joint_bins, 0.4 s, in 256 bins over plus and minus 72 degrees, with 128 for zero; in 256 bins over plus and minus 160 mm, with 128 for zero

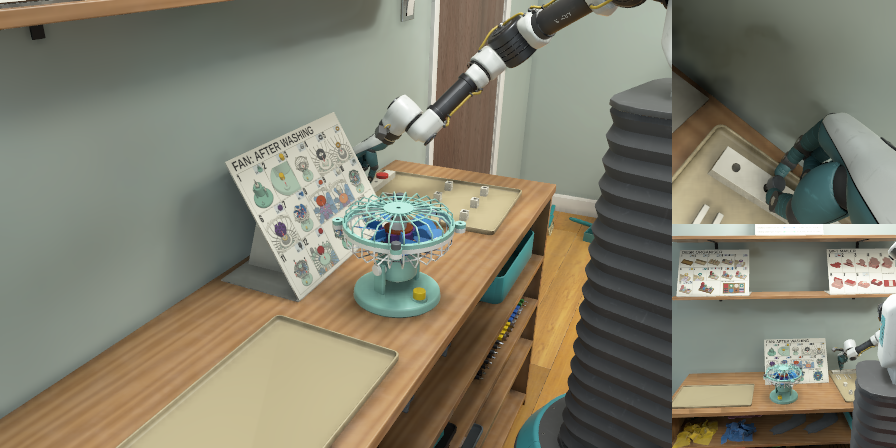R joints -31 60 68 22 -33 86, 204 -738 50, 0 -1 -100, 34 -94 1, 4, tips 15 33 124, 16 59 125, 6 44 66, -9 40 58, -21 40 53. Torso joints 455. Base. Camera 1330 347 627, -63 -66 -41, -72 69 -2

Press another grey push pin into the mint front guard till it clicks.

114 138 136 129 130 143 0 128 128 128 128 128 128 128 129 127 127 129 126 128 128 128 128 128 128 128
